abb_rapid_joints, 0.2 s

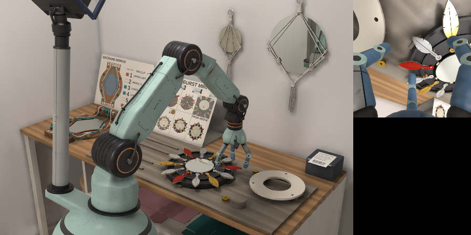R joints 9 34 94 2 44 -107, 509 -85 98, 0 0 -100, -12 99 0, 99, tips 0 -51 147, 64 37 147, -41 24 147. Torso joints 259. Base. Camera -857 -932 950, 71 59 -38, 64 -77 -2
MoveAbsJ [9.0,33.8,94.1,1.6,43.7,-107.0], vmax, fine, tool0;
g_MoveTo 98.8;
Set_thumb [0.0,-50.8,146.9];
Set_index [64.3,37.1,146.7];
Set_middle [-40.8,23.6,147.0];
Set_torso [259.4];
Set_base [0.0,0.0,0.0];

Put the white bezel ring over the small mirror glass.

MoveAbsJ [13.9,35.9,90.3,2.2,45.2,-119.6], vmax, fine, tool0;
g_MoveTo 96.4;
Set_thumb [0.0,-46.8,146.9];
Set_index [64.4,37.1,146.8];
Set_middle [-40.6,23.5,146.9];
